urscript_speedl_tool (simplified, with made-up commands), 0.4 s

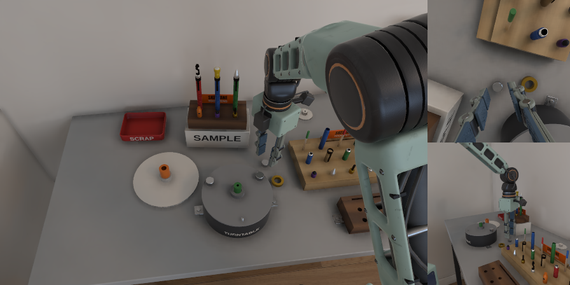R 131 642 514, 0 100 1, 60 0 -80, 36. Base. Camera 695, -1 76 65, 100 2 0

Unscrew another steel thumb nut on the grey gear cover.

speedl(in_tool([-0.085, 0.065, -0.146, 0.01, 0.00, 1.69]), a=5)
rq_move(188)
set_base([0.000, 0.000, 0.000])
